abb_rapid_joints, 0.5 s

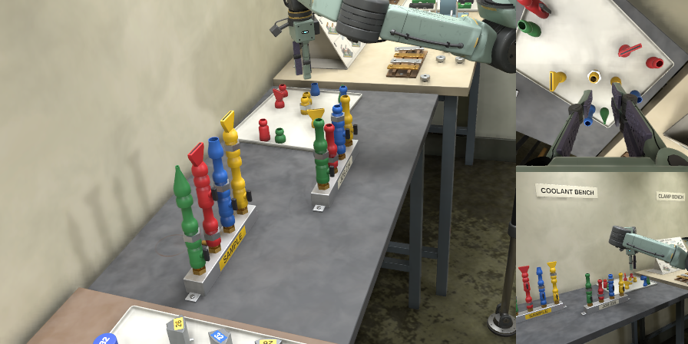R joints -27 110 89 96 70 90 -87, 704 -197 105, -1 1 -100, 32 -95 -1, 32. Torso joints 618. Base. Camera 540 1376 717, 18 -84 -50, -98 -14 -12
MoveAbsJ [-27.3,110.3,88.5,95.6,69.5,90.0,-87.0], vmax, fine, tool0;
g_MoveTo 32.1;
Set_torso [618.0];
Set_base [0.0,0.0,0.0];

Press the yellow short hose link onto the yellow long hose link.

MoveAbsJ [-21.9,108.2,91.6,93.0,71.9,87.4,-89.0], vmax, fine, tool0;
Set_base [-0.1,0.0,0.0];
